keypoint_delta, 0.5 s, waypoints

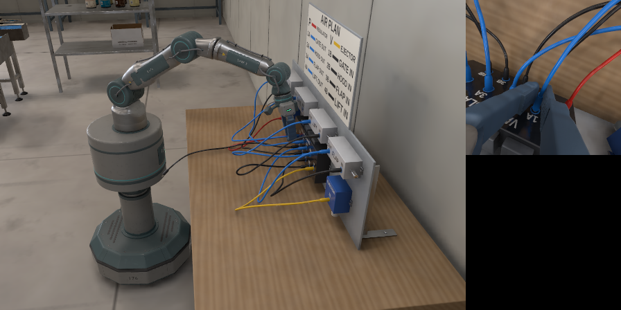R 213 754 1433, 22 96 -17, -13 20 97, 10. Base. Camera 1663, -1 50 87, 100 1 0

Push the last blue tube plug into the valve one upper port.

R514499504502502509504498490 B500500500
